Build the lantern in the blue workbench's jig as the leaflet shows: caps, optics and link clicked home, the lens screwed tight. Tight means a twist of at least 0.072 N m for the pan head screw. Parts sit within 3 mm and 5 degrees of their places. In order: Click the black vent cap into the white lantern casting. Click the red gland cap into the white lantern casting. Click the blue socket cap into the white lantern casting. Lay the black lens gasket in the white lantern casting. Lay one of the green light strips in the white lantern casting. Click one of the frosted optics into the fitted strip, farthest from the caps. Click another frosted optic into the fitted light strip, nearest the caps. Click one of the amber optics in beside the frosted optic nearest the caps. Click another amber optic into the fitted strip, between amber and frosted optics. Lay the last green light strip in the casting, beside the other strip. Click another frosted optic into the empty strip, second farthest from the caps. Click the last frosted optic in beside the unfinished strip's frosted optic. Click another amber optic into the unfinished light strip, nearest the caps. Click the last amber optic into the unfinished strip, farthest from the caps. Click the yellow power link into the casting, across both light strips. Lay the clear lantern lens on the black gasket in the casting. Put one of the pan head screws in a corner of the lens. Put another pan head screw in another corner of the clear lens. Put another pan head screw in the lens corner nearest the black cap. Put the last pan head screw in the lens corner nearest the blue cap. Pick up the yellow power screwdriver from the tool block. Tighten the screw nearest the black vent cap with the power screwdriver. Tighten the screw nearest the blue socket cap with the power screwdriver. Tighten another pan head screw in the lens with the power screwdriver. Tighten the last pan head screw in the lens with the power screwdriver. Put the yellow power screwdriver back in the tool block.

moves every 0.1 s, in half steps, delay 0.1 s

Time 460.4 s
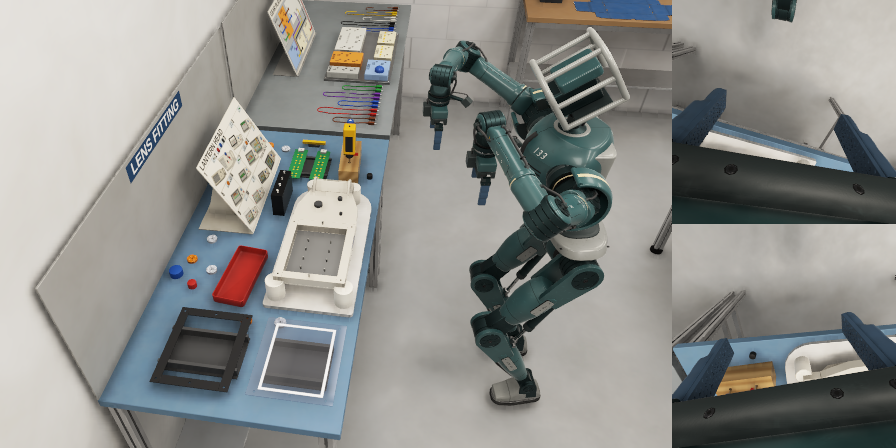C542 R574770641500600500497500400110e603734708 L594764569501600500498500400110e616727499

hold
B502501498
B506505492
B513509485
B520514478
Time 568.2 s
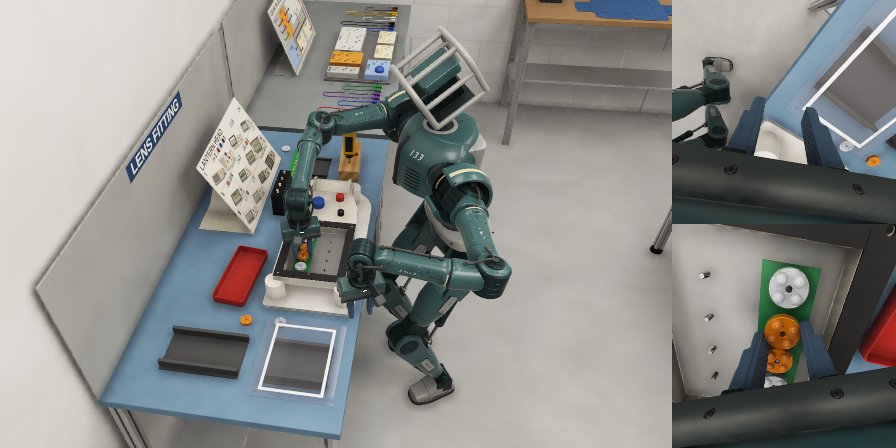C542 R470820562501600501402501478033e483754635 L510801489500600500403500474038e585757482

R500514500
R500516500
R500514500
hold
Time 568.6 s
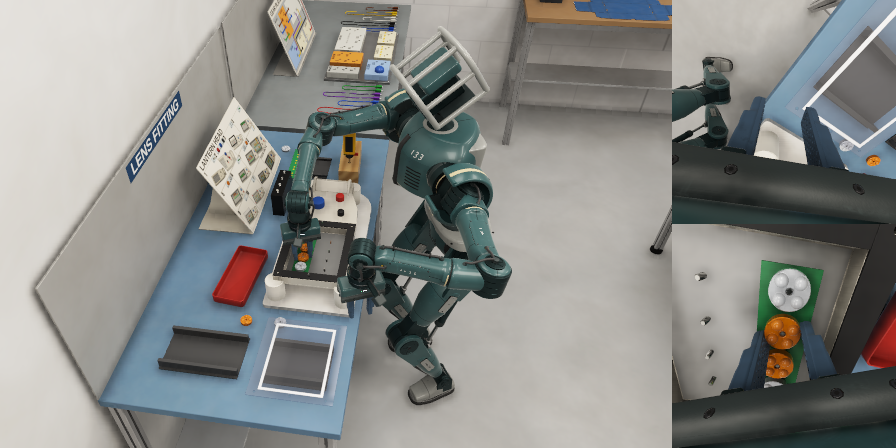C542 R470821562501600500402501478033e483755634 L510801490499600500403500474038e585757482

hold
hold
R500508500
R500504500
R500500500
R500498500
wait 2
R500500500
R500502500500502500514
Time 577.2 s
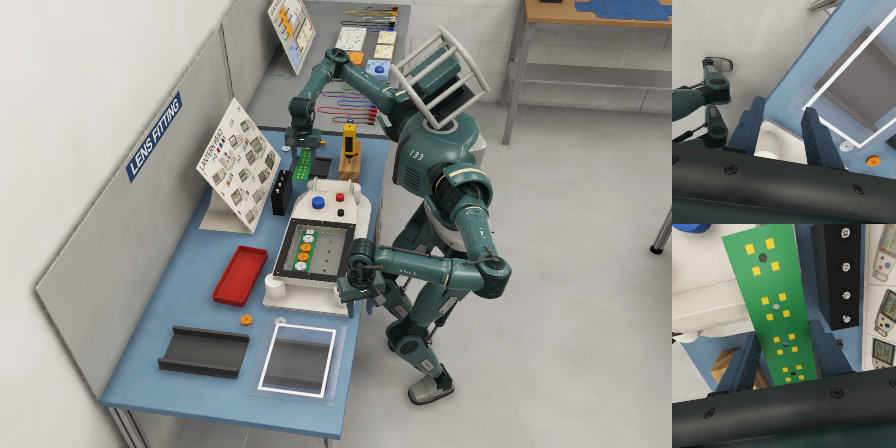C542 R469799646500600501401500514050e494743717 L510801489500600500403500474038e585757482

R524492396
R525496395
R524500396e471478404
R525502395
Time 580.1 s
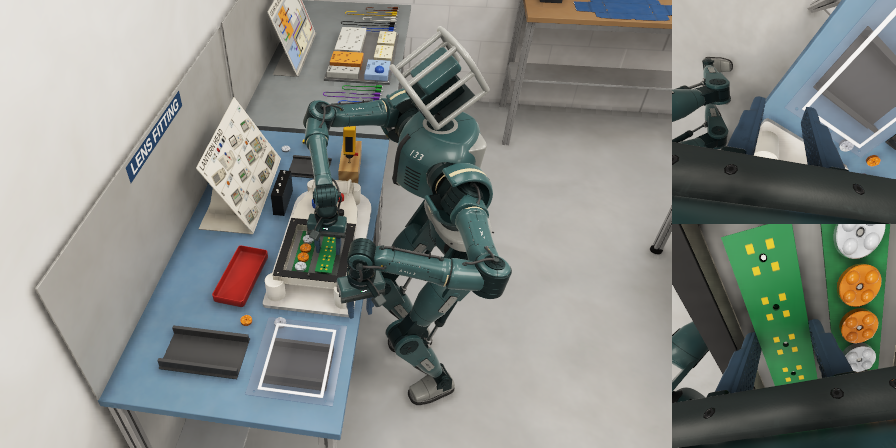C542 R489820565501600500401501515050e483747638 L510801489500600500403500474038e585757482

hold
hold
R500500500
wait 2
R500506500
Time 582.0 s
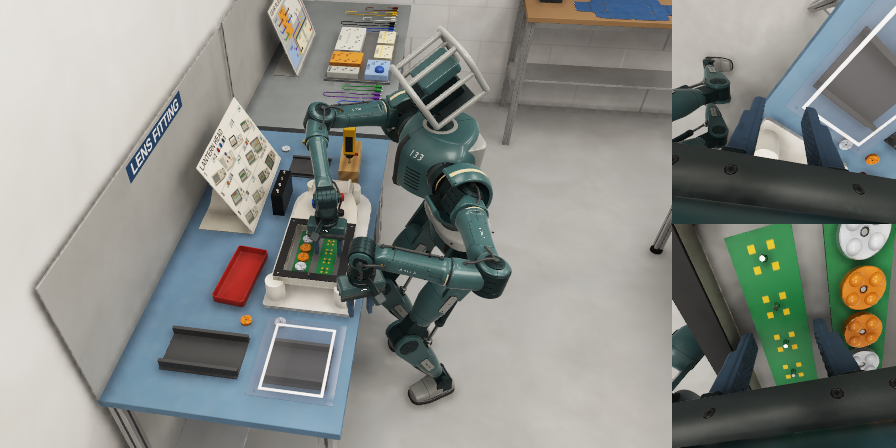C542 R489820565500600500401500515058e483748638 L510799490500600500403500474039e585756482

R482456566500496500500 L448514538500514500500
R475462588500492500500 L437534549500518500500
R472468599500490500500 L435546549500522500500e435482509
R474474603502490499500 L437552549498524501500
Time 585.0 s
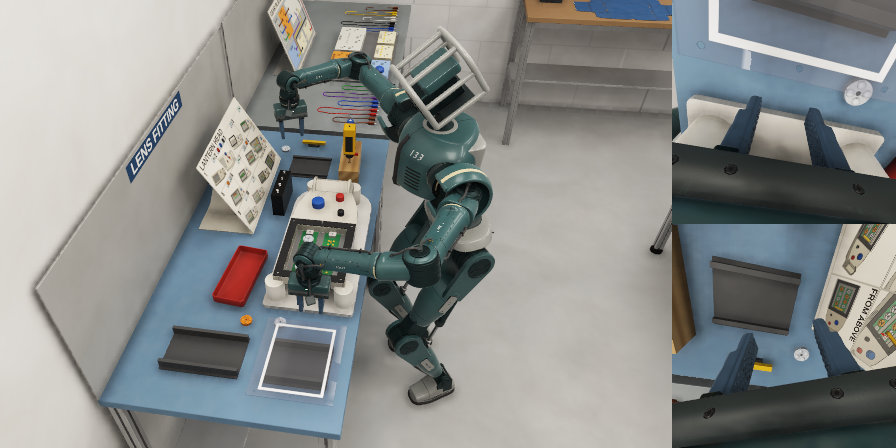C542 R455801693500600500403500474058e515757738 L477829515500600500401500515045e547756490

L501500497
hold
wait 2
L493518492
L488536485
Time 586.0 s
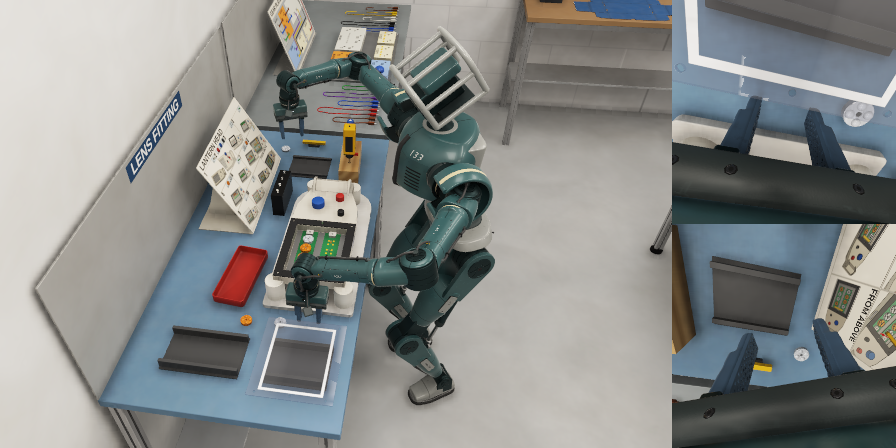C542 R455801693500600500403500474058e515757738 L475836511500600500401500515045e545760491

L495500470
L497500474
L498500490
L499500504
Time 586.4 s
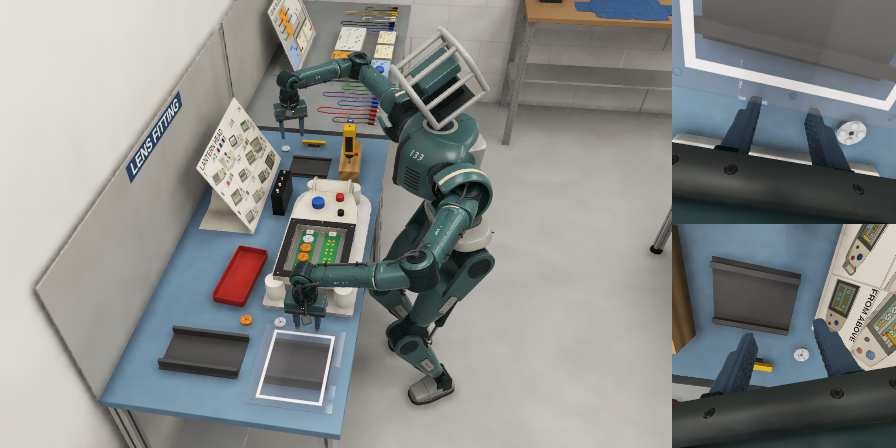C542 R455801693500600500403500474058e515757738 L474837505500600500401500515045e546761490

L501500508
hold
hold
hold
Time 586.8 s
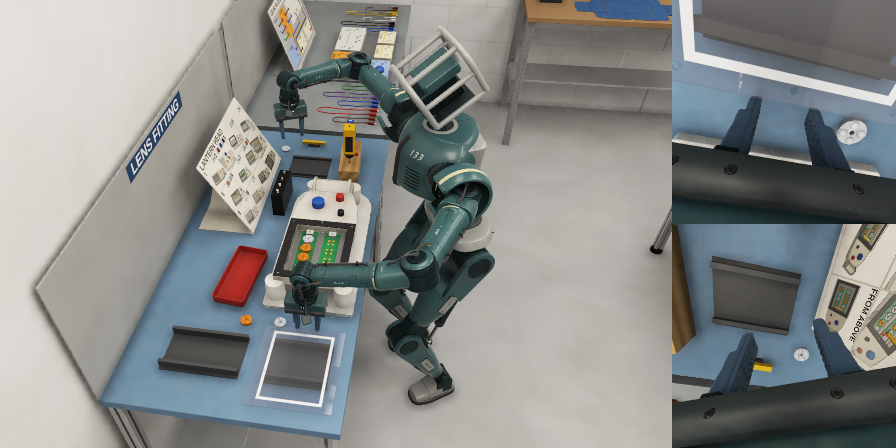C542 R455801693500600500403500474058e515757738 L474837506500600500401500515045e546761490

L500484500e498488501
L494468502e501478502
L469456507
L438452512
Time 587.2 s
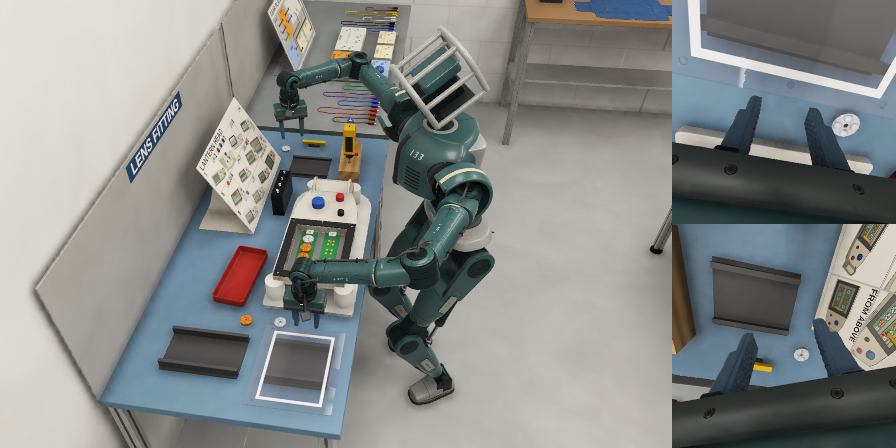C542 R456802693500600500403500474058e515757738 L473832506500600500401500515045e546758491

L416464516
L413486519
L441514513
L472530506
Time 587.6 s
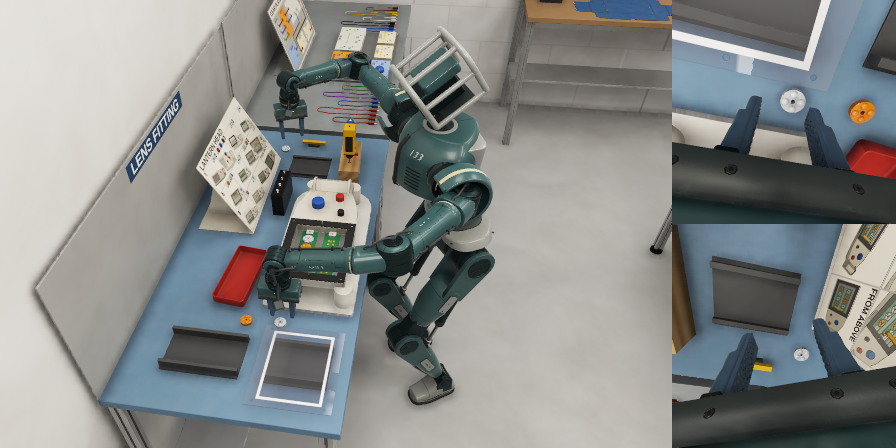C542 R455801693500600500403500474058e515757738 L456826510500600500401500515045e531758500

L492524501
hold
hold
hold
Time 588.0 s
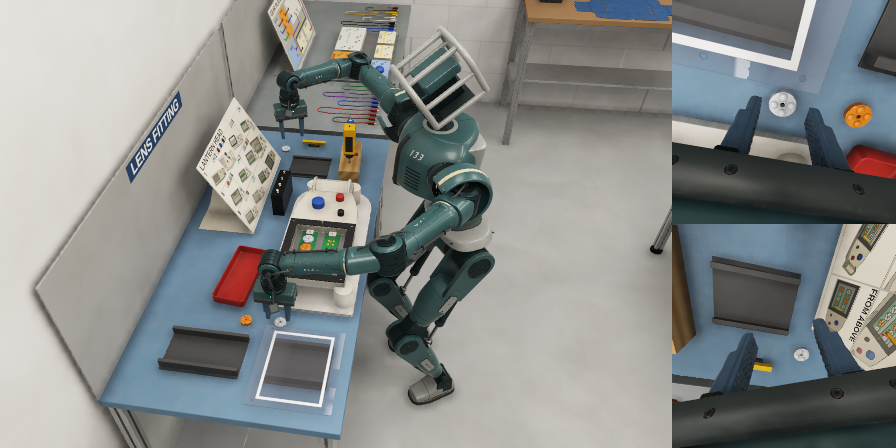C542 R455801693500600500403500474058e515757738 L454830510500600500401500515045e528761503

L500514506
L503528514
L502534512
L499534504e495512504
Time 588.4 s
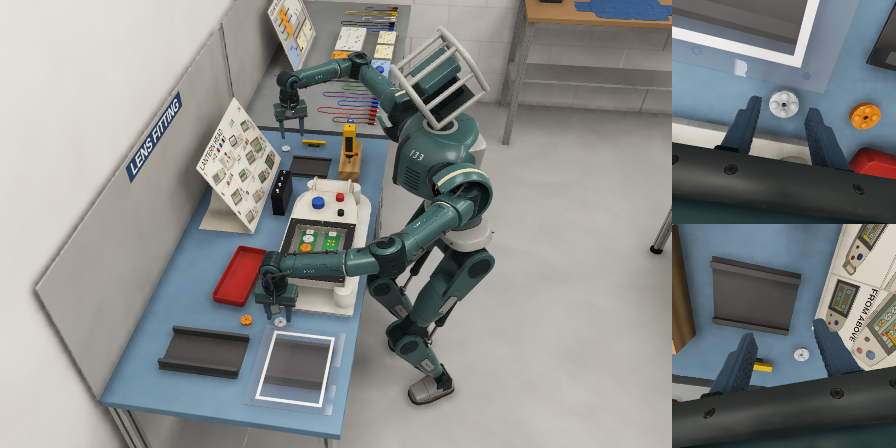C542 R455801693500600500403500474058e515757738 L454834512500600500401500515045e528762503

L500534500e495510504
L500528500
L500516500
hold
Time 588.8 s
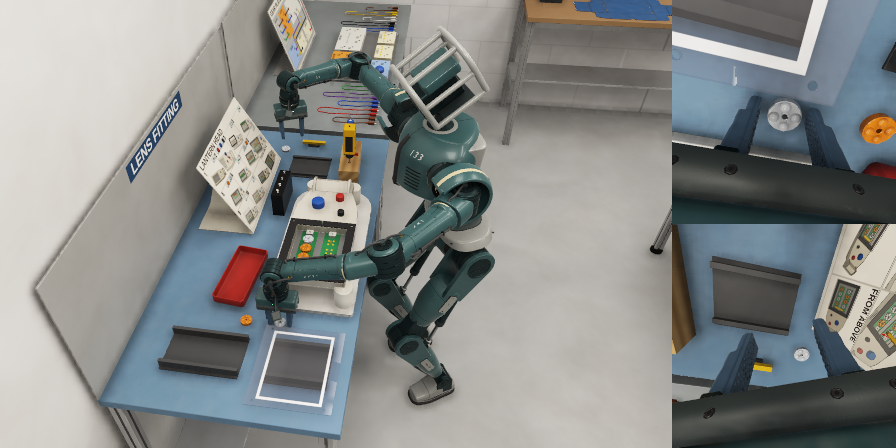C542 R455802693500600500403500474058e515757738 L454841513500600500401500515045e527765504

hold
L500500500500500500460
L500500500500500500460
L500500500500500500460
L500500500500500500464
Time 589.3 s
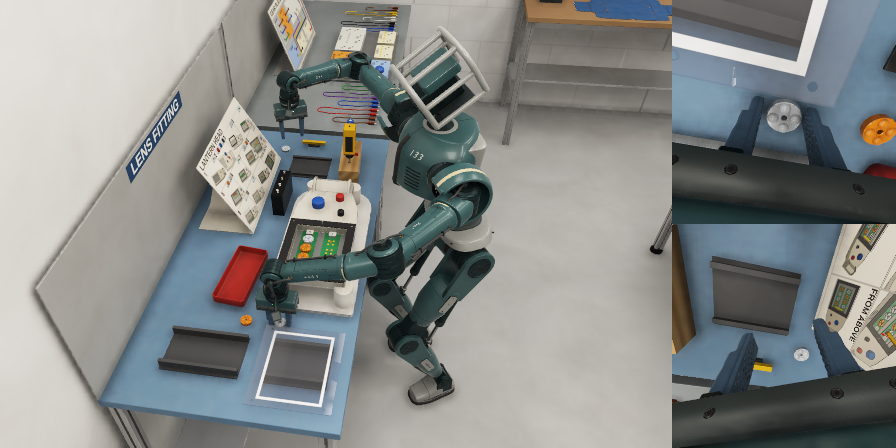C542 R455801693500600500403500474058e515757738 L454841513500600500401500515036e527765505

hold
hold
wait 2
L500484500
L500464500500498500500
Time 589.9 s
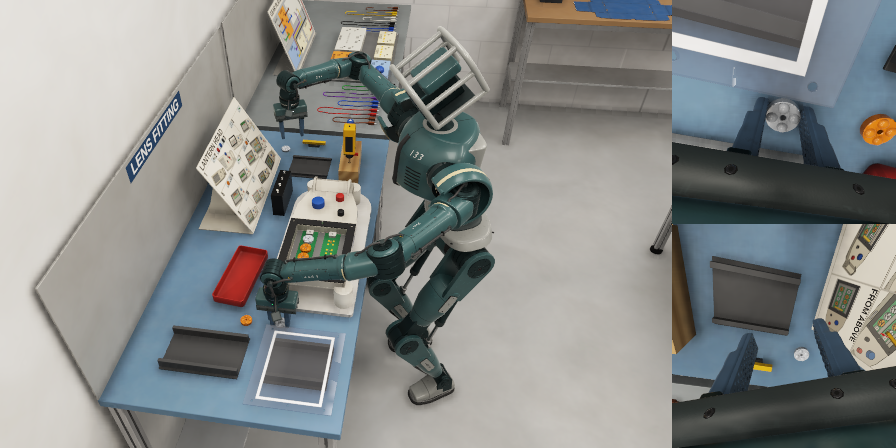C542 R455801693500600500403500474058e515757738 L454841513500600500401500515032e527765505

L503438503500492500500
L510418509500486500500
L518410519500480500500e517450488
L524410530502476499500e519448489
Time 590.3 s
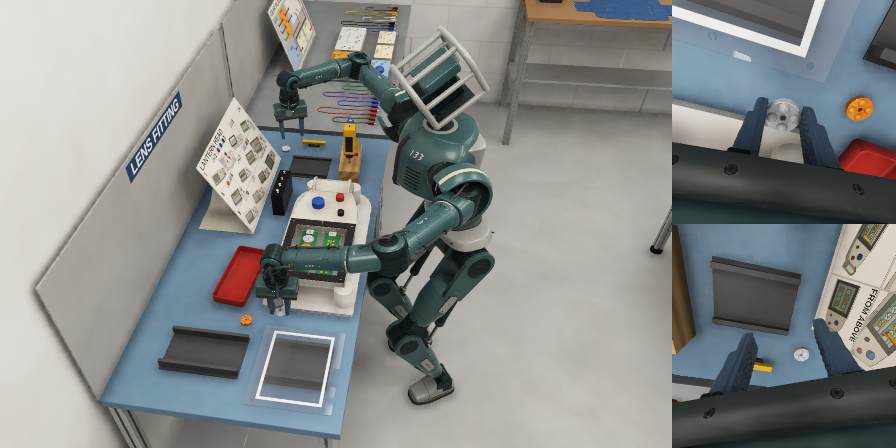C542 R455801693500600500403500474058e515757738 L455826514499600500400499507032e529759502

L535422543501476497500e524454489
L544436556499474498500
L553454570499474498500
L560470576502474499500
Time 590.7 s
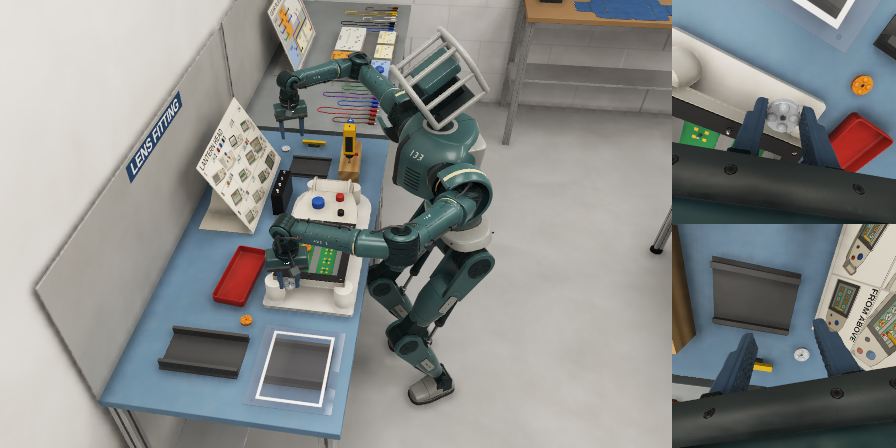C542 R455801693500600500403500474058e515757738 L463809525499600499401499488032e534749500

L560490578502474499500
L559502581502474499500e508482499
L559514581501474497500
L559524579501474497500
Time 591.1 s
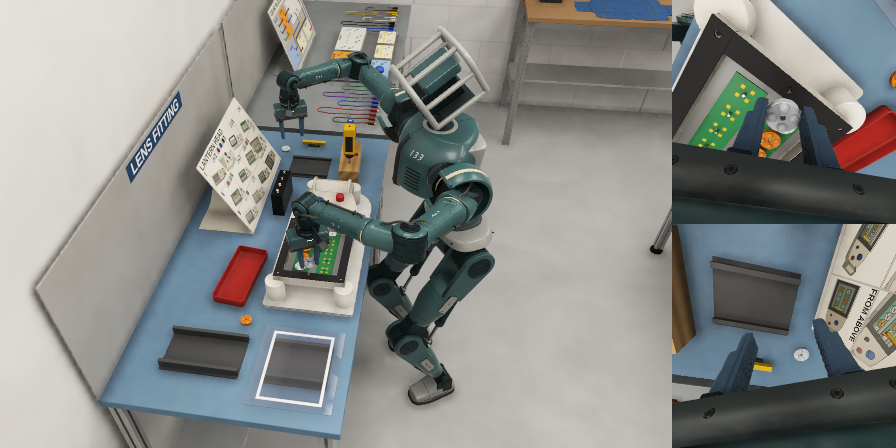C542 R455801693500600500403500474058e515757738 L477807542499600500405499468032e538744498

L553532568502478499500
L545538558500482500500
L528540537500490500500
L511536517502496499500
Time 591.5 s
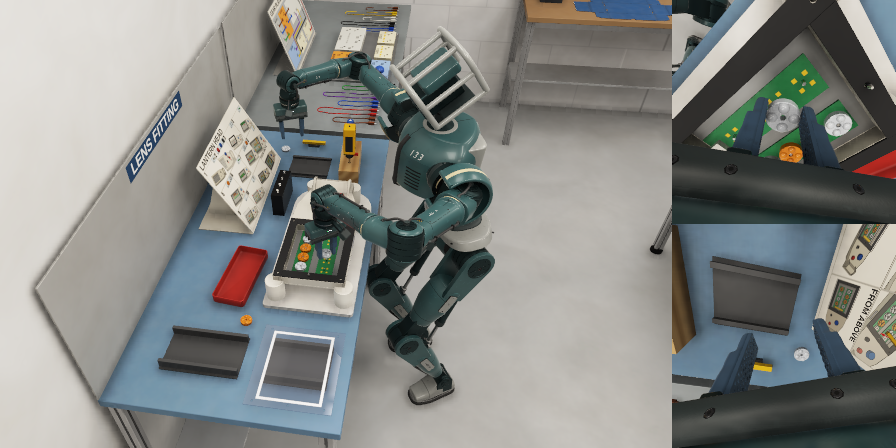C542 R455801693500600500403500474058e515757738 L488815556499600499411499454032e537744499

L501520504
L500508500
hold
hold
hold
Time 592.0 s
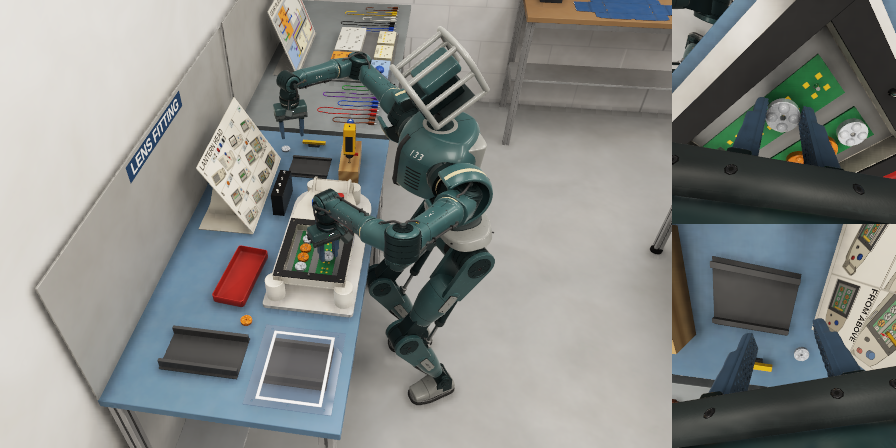C542 R455801693500600500403500474058e515757738 L488819557500600500412500453032e535747499

L495504498
L492508496
hold
hold
L500504500
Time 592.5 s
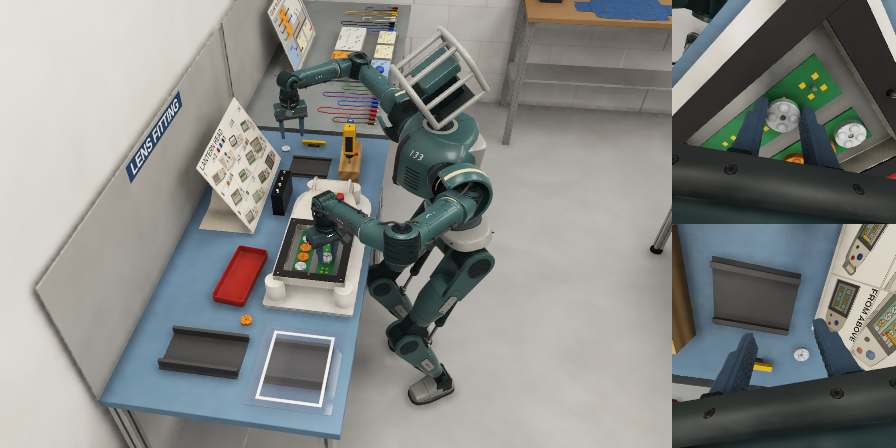C542 R455801693500600500403500474058e515757738 L487820557500600500412500453032e535747500

L500508500e499494503
L500512500e497498503
L498512501
L500514500
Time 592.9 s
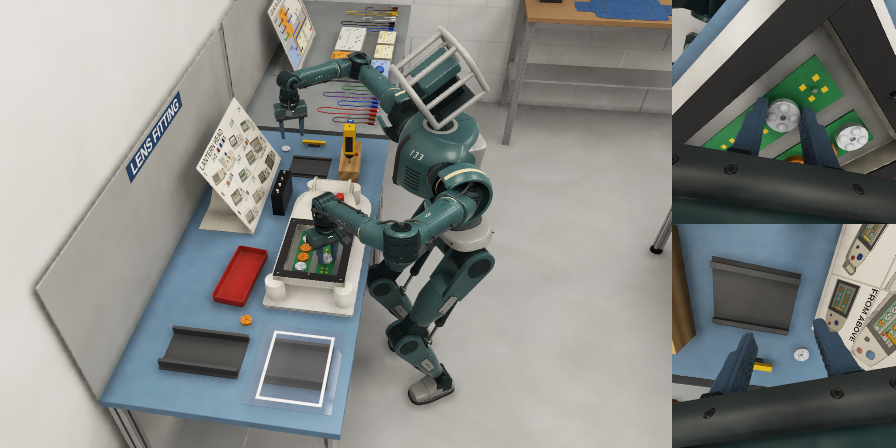C542 R455801693500600500403500474058e515757738 L487821557500600500412500453032e535747500

L500516500
hold
L500516500
hold
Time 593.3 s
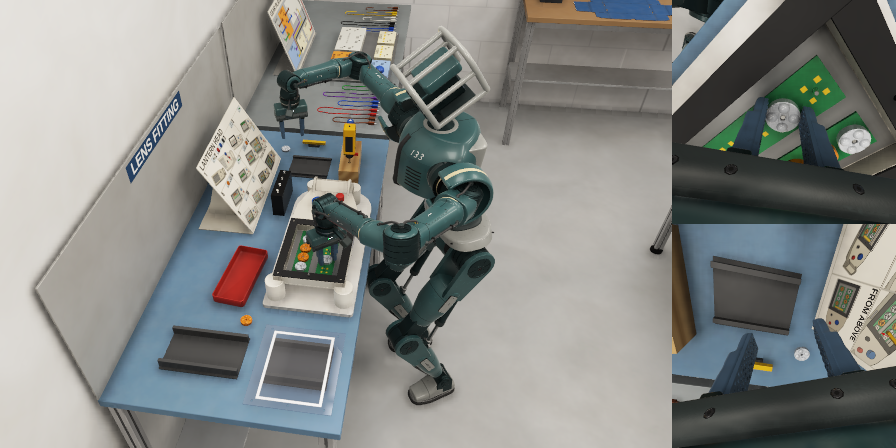C542 R456801693500600500403500474058e515757738 L488822557499600500412500453032e534748500

hold
L500508500
L500502500
L500500500
L500498500
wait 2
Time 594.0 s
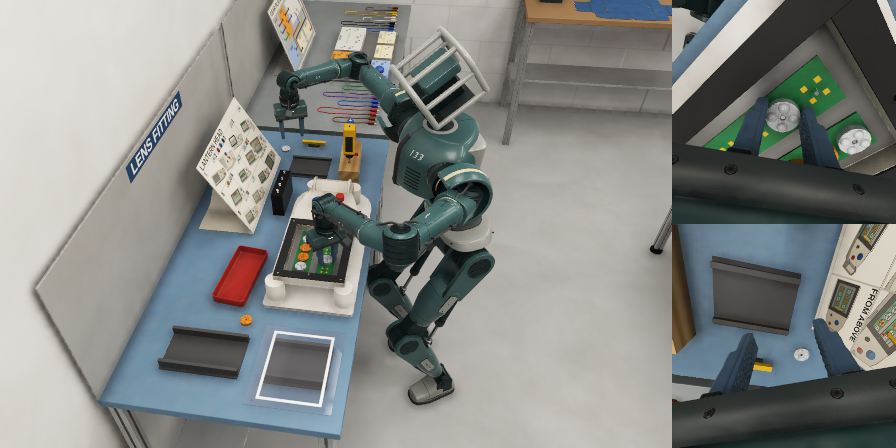C542 R455801693500600500403500474058e515757738 L488822557500600500412500453032e534748500

hold
L500500500500500500515
L500502500500500500509
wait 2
L500500500
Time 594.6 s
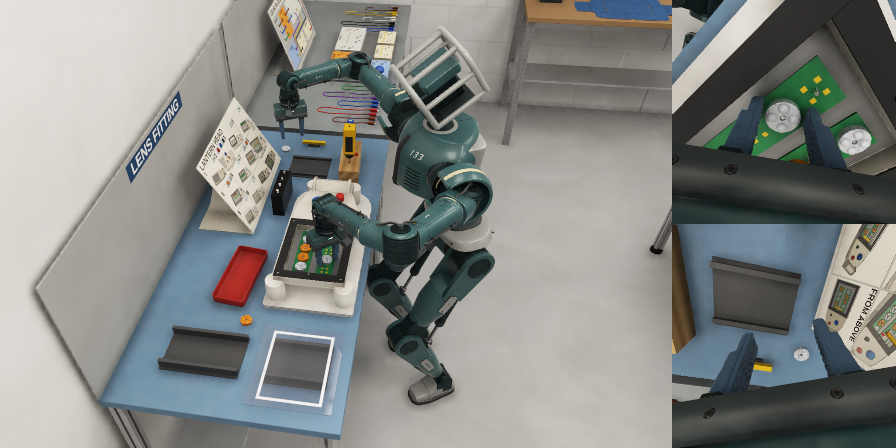C542 R455801693500600500403500474058e515757738 L487822557500600500412500453041e534748500

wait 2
R500484500 L500484500
R498474505500500500488 L502468495
R486496533500504500500 L512456470500504500500
R477526564500508500500 L521450441500506500500
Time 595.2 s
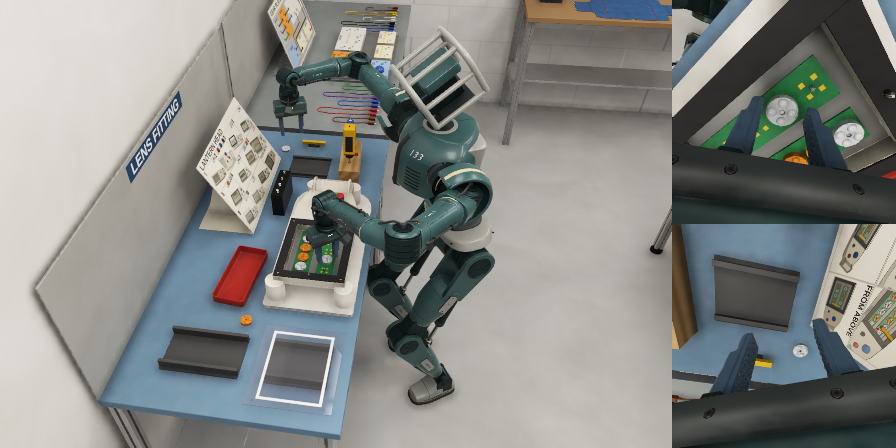C542 R455798694500600500403500474052e515756738 L488818556500600500412500453041e535746499

R473550578500510500500 L527458422500508500500e572490459
R471560579500510500500 L531468410500510500500e580498458
R471568577502510499500 L533474405500510500500e582510462
R472568574502510499500 L535478404499510498500e581516466
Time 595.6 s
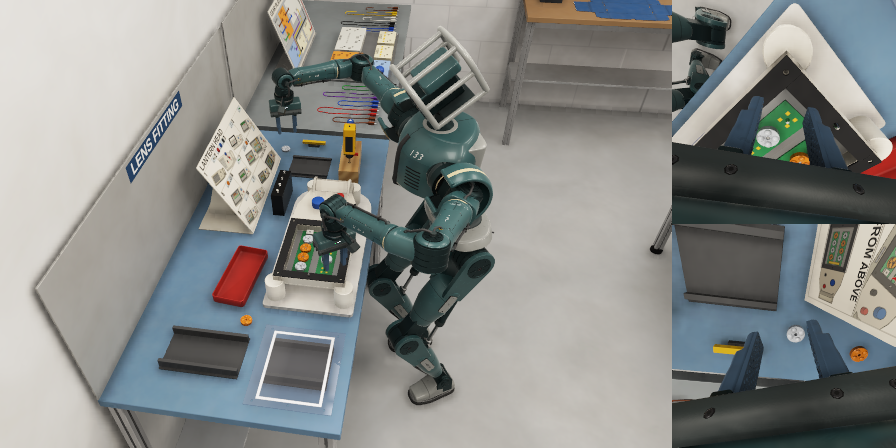C542 R448810711500600499402500482046e518759739 L494809537499600500409499459041e551745490

R474570569501510502500 L535480402499510498500e578518474
R477570559501510502500e492504495 L532480401498510501500
R486558537e489498493 L533482403498510501500
R493544515 L535486402499510498500
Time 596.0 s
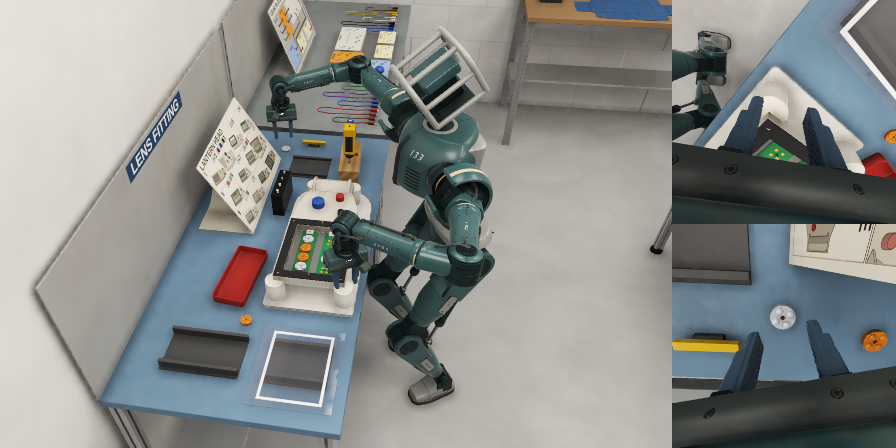C542 R443825725501600500401501489046e517761739 L502804516499600500406499467041e569749484

R499524504 L533488403499508498500
R500508500 L529488411498508501500
L523490430498506501500
L516494451500504500500
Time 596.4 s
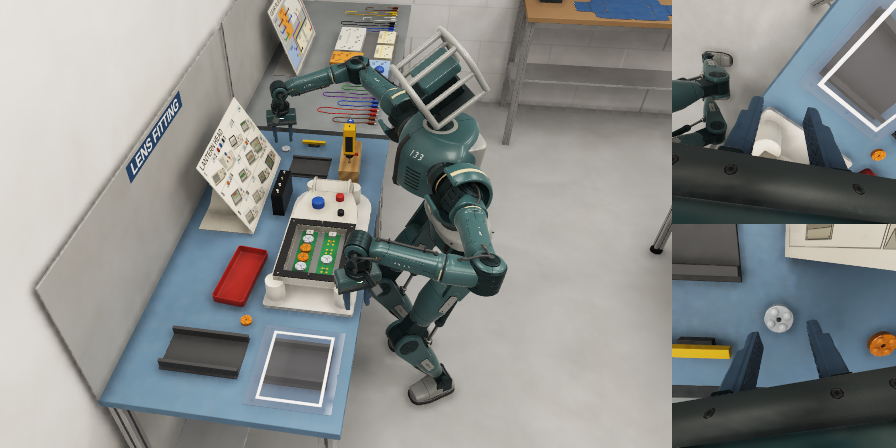C542 R443829726500600500401500489046e516761738 L509801495500600500404500473041e582755482

R500500500 L508496476
hold
L500500500
hold
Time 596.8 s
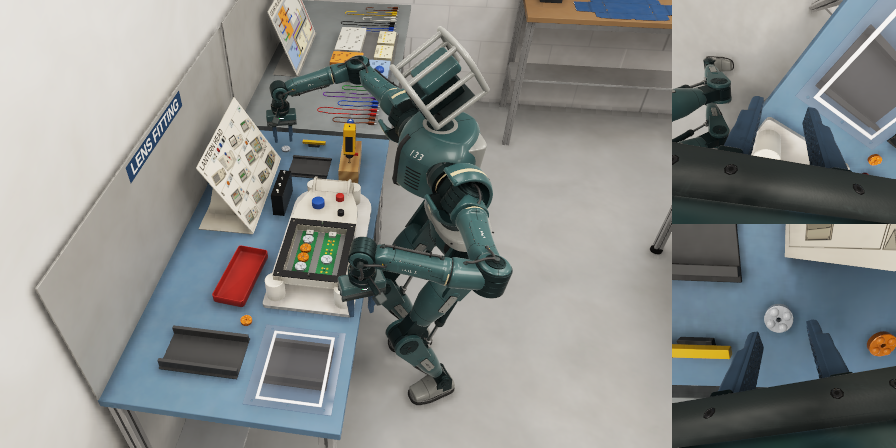C542 R443829726500600500401500489046e516761738 L510800490500600500403500474041e585756482

R500502500500502500500
R504512499500508500500
R506524498500512500500
R504532499500508500500
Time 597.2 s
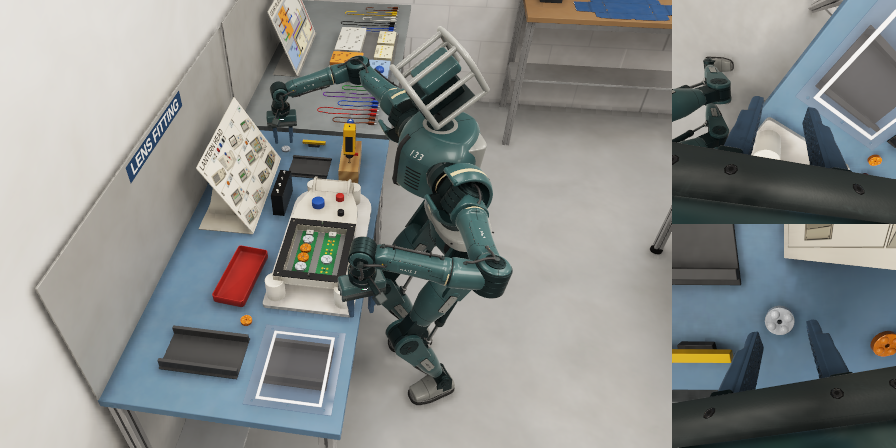C542 R443831726500600500400500493046e516761738 L511800490500600500403500474041e585756482

R502536499
R500532500
R500526500
R499514498
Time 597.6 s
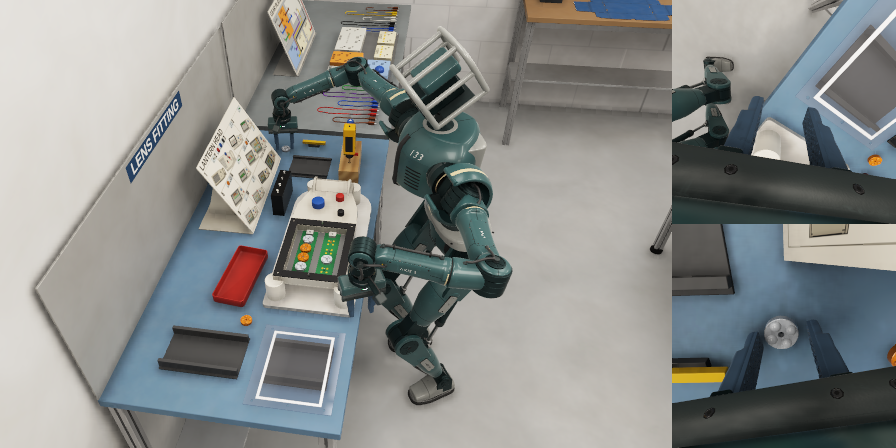C542 R443839726500600500400500495046e515762738 L510800490500600500403500474041e585756482

R500506500
R500500500
hold
R500500500500500500460
R500500500500500500460
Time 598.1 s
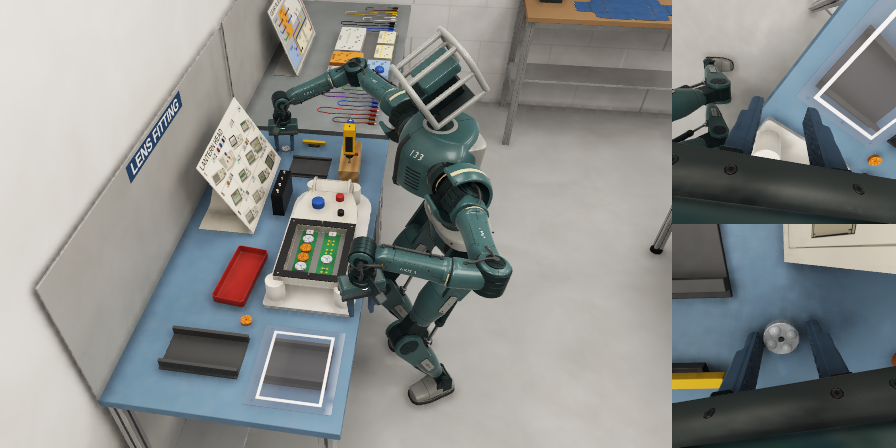C542 R443840726500600500400500495046e514763738 L510800490500600500403500474041e585756482

R500500500500500500460
R500500500500500500466
hold
hold
R500484500
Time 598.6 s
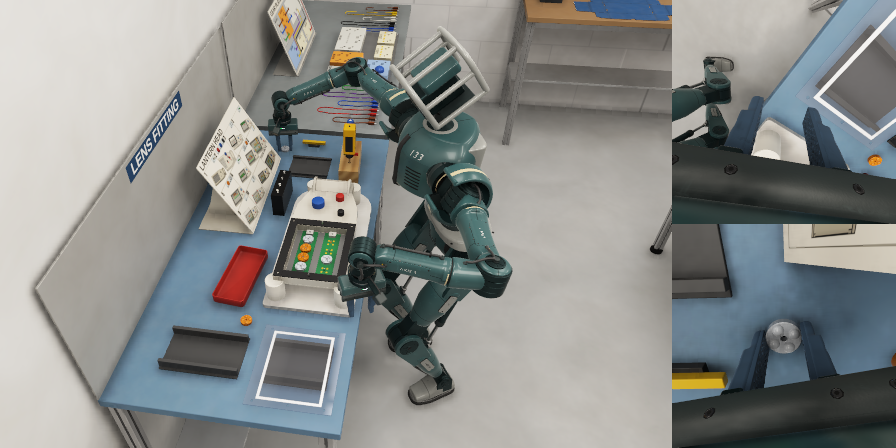C542 R443840726500600500400500495033e514763738 L510800490500600500403500474041e585756482

R501464497
R503438486
R507420474500498500500
R513416453500496500500
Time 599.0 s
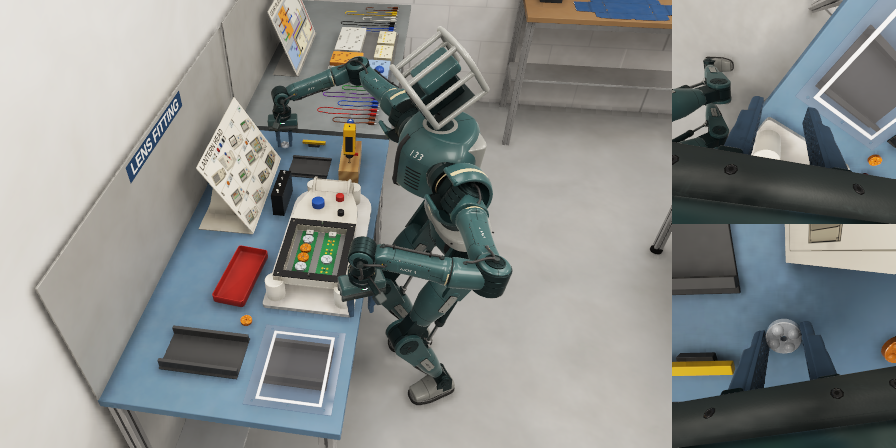C542 R444832725500600500400500495033e516762739 L510800490500600500403500474041e585756482

R518422434500496500500
R521434418499496498500
R524448408499494498500
R527458405499494498500e483480489
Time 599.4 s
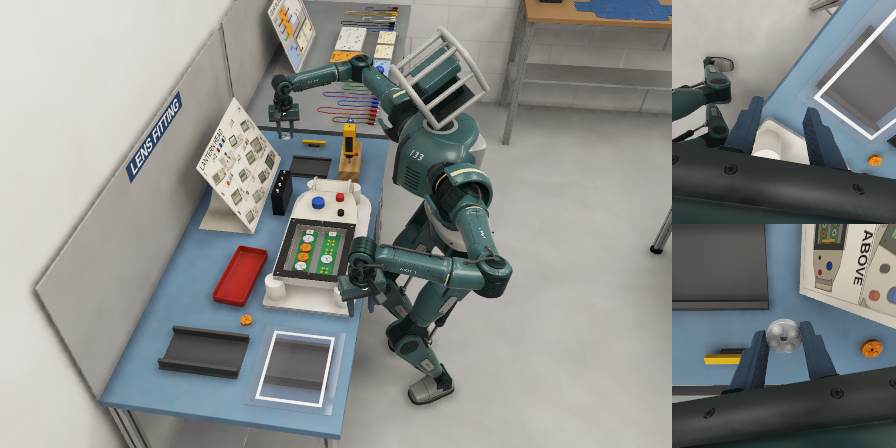C542 R448815711500600500400500492033e518760739 L511800490500600500403500474041e585756482

R528466402499496498500
R527470399500494500500
R528474396500494500500
R528478396497494499500
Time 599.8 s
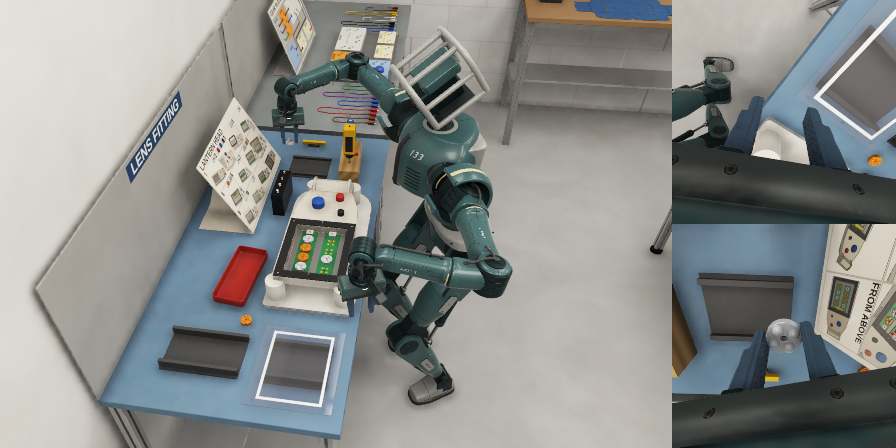C542 R454807689500600501401500488033e512756736 L510800490500600500403500474041e585756482

R528482396497494499500e457466463
R528486396
R528488396500496500500
R528492396498494501500
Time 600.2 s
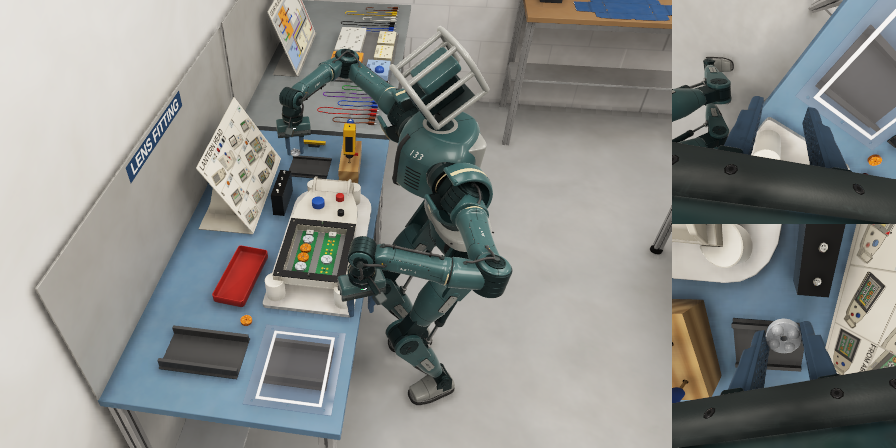C542 R460802666500600501401500484033e503749728 L510800490500600500403500474041e585756482

R530494395497494499500
R530496395497494499500e452470428
R530498395498494501500
R529498394498494501500
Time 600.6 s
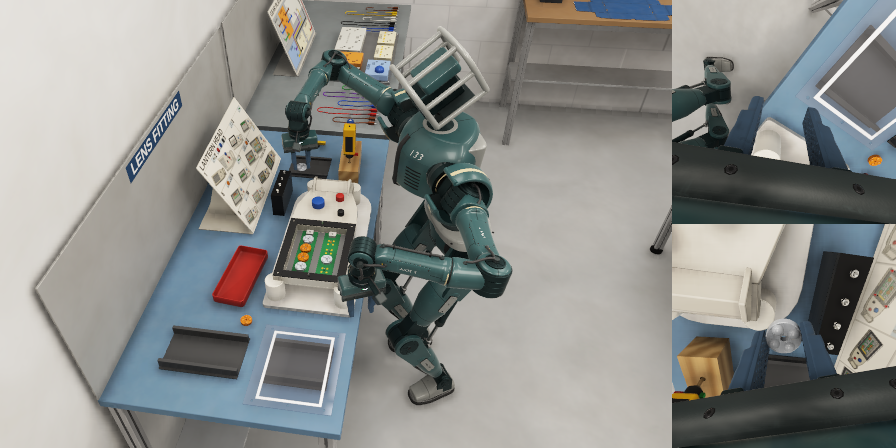C542 R467801643501600500402501480033e491743714 L510801490500600500403500474041e585756482

R529500394499494498500
R528504396500494500500
R528506396498494501500e473484403
R530508395
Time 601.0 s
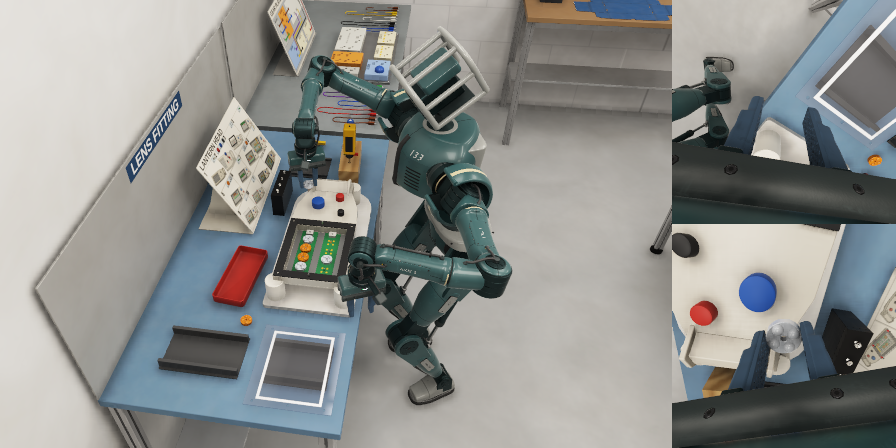C542 R473801620500600501403501475033e482739694 L510800490500600500403500474041e585756482

R530510395498496501500
R529512398498494501500
R527514399500494500500
R527520399500494500500
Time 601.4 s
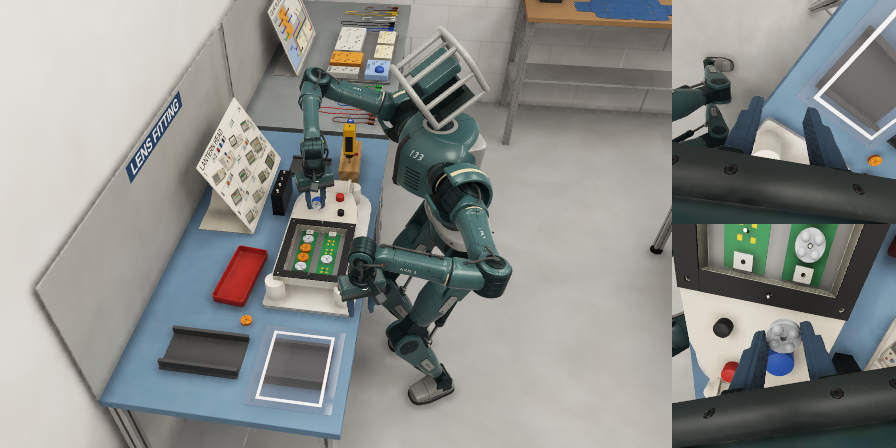C542 R480803596500600500404500472033e479738671 L510800490500600500403500474041e585756482

R528526401498494501500e510514400
R526534408498496501500e516518409
R522542422498498501500
R514546450
